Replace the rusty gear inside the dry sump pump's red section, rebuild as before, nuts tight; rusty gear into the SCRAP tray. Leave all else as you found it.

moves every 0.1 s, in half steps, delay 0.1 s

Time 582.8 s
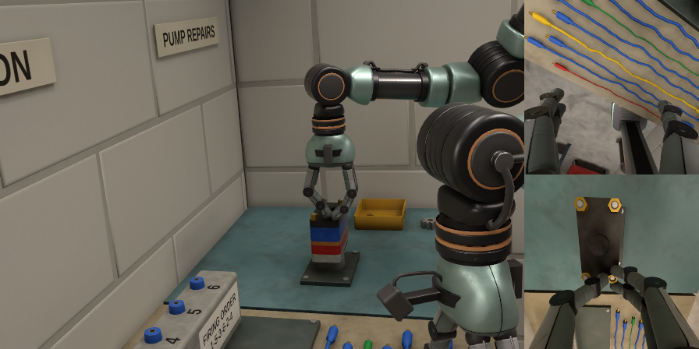C515 R524592530500600500599500487000t500488645i512507646m488505645e604536538 L538587374500600500482500598126t500575645i512426647m488426647e616536388

Rt500508497i500492497m500498499
Rt500510496i500492496m500497499
R504498500500502500500t500508497i500493497m500497499
R504496500t500503499i500498499m500499500
R504496500500510500500t500499500i500501500m500501500
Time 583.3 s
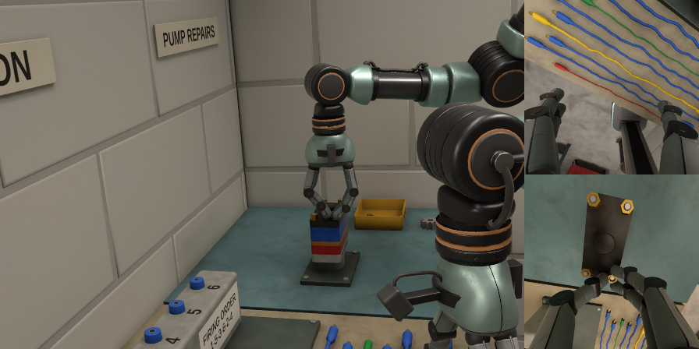C515 R524592530500600500600500496001t500488645i512507646m488505646e604536538 L538587374500600500482500598126t500575645i512426647m488426647e616536388

R504496500500538500500t500498500i500502500m500502500
R503494501500570500500t500497500i500503500m500504500
R502496499500594500500t500497500i500505500m500505500
R502496499500608500500t500496499i500507500m500509500
R502498499500612500500m500508500
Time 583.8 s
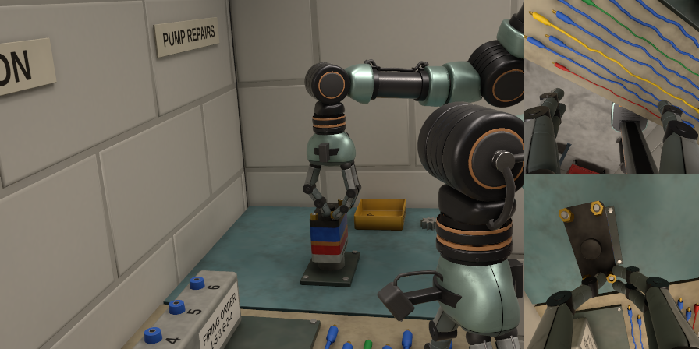C515 R524592530500600500587500451009t500484646i512510646m488509646e604536538 L538587374500600500482500598126t500575645i512426647m488426647e616536388

R503498501502616499500t500499500m500505501
R502498499502614499500t500502500
R502496499501616502500
R504498498501616502500
R504498500500612500500
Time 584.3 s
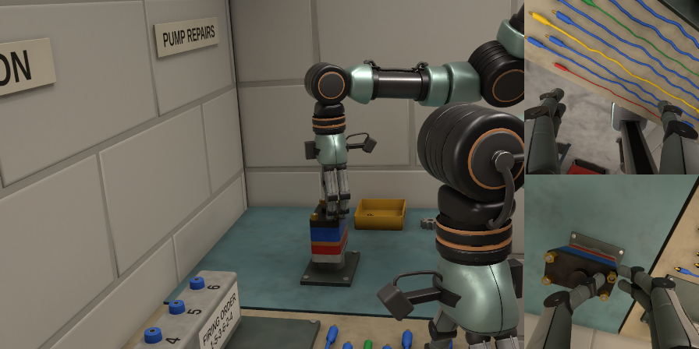C515 R524592530500600500500500400016t500483645i512516647m488516647e604536538 L538587374500600500482500598126t500575645i512426647m488426647e616536388

R504498498500612500500
R502498499500616500500
R502498499500614500500
R502496499500616500500
R504496498501614502500
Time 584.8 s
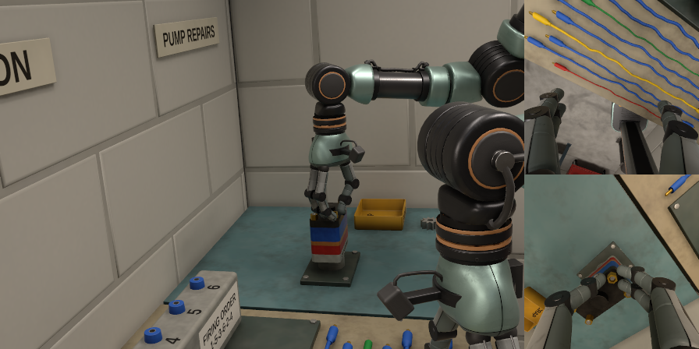C515 R524592530500600500413500451016t500483645i512516647m488516647e604536538 L538587374500600500482500598126t500575645i512426647m488426647e616536388

R504498498501614502500
R504498498500612500500
R502498499500614500500
R502498499500614500500
R502498499500614500500
